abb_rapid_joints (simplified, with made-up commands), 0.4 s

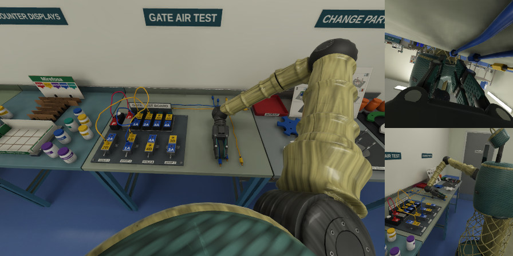R joints 119 60 18 108 -23 -89 39, 415 -371 45, -80 53 -29, -55 -83 0, 24. Torso joints 681. Base. Head -30 46. Camera 120 -41 670, 60 -35 -72, -50 -87 0
MoveAbsJ [118.8,59.7,18.2,108.1,-23.2,-88.7,39.4], v10, fine, tool0;
g_MoveTo 24.4;
Set_torso [681.2];
Set_base [0.0,0.0,0.0];
Set_head [-30.1,46.3];

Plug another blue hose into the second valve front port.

MoveAbsJ [116.4,59.3,19.3,107.3,-23.5,-88.1,38.7], v40, fine, tool0;
g_MoveTo 0.4;
Set_torso [682.2];
Set_base [0.1,0.0,0.0];
Set_head [-29.9,46.2];
